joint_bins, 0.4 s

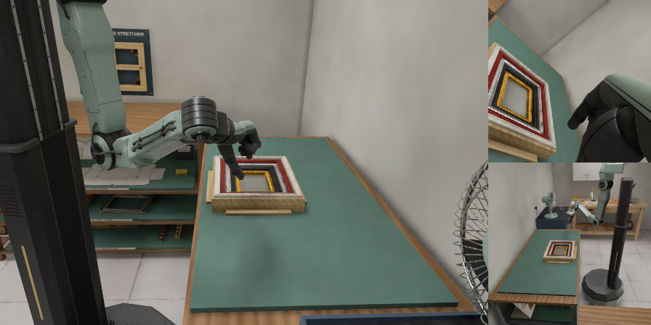R joints 29 3 119 65 -110 -81, 476 4 246, 31 28 -91, 16 93 34, 38, tips 19 17 149, 20 96 150, 8 53 90, -14 48 80. Torso joints 800. Base. Camera 570 -830 614, -10 91 -40, 99 13 4

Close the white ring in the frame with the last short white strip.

done
